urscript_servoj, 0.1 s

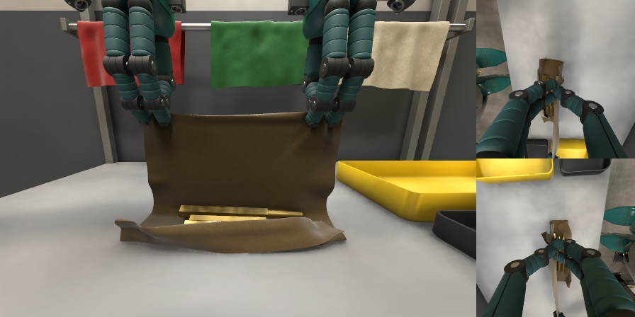R joints 115 60 -64 119 -72 97 87, 397 -98 145, 0 0 -100, -100 0 0, 0, tips 0 -8 145, 12 2 146, -12 3 146. L joints 115 60 -64 118 -73 97 86, 399 98 147, 1 0 -100, 100 -1 1, 0, tips 0 5 146, 12 -5 147, -12 -6 148. Torso joints 412. Base. Head 0 13. Camera 193 0 135, 98 0 -22, 0 -100 0
servoj([2.0057, 1.0505, -1.1158, 2.0709, -1.2632, 1.6948, 1.5099]) # right
rq_move(255) # right
set_thumb([0.000, -0.008, 0.145]) # right
set_index([0.012, 0.002, 0.146]) # right
set_middle([-0.012, 0.003, 0.146]) # right
servoj([2.0089, 1.0475, -1.1119, 2.0664, -1.2674, 1.7016, 1.4981]) # left
rq_move(255) # left
set_thumb([0.000, 0.005, 0.146]) # left
set_index([0.012, -0.005, 0.147]) # left
set_middle([-0.012, -0.006, 0.148]) # left
set_torso([0.412])
set_base([0.000, 0.000, 0.0000])
set_head([0.0012, 0.2190])

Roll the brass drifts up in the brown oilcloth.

servoj([2.0101, 1.0542, -1.1109, 2.0747, -1.2543, 1.7002, 1.5139]) # right
set_thumb([0.000, 0.012, 0.134]) # right
set_index([0.012, -0.013, 0.138]) # right
set_middle([-0.012, -0.012, 0.138]) # right
servoj([2.0148, 1.0475, -1.1079, 2.0682, -1.2587, 1.7071, 1.5043]) # left
rq_move(254) # left
set_thumb([0.000, -0.017, 0.133]) # left
set_index([0.012, 0.013, 0.138]) # left
set_middle([-0.012, 0.013, 0.138]) # left
set_base([0.000, 0.000, 0.0001])
set_head([0.0012, 0.2214])
